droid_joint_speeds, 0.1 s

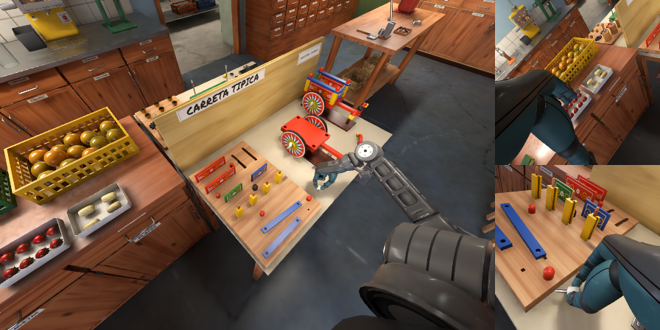R joints -43 32 50 105 88 -80 -48, 239 -534 923, -12 25 -96, 93 37 -2, 1, tips 15 35 124, 16 58 125, 6 45 63, -10 43 56. L joints 38 77 5 113 98 -97 2, 420 401 1341, 0 0 -100, -88 47 0, 96, tips 15 12 123, 21 -106 124, 4 -106 125, -13 -107 122. Torso joints 528. Base. Head -48 55. Camera 209 -54 1603, 39 -43 -81, -74 -67 0

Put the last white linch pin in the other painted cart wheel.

[-0.22, -0.11, 0.01, 0.47, -0.13, 0.09, -0.75, 1.00, 0.000, 0.000, 0.000, 0.000, 0.000, 0.000, 0.000, 0.000, 0.000, 0.000, 0.000, 0.000, -0.07, -0.01, 0.06, 0.02, -0.01, 0.00, 0.00, 0.00, 0.000, 0.000, 0.000, 0.000, 0.000, 0.000, 0.000, 0.000, 0.000, 0.000, 0.000, 0.000, 0.007, 0.000, 0.000, 0.00, 0.00, 0.00]
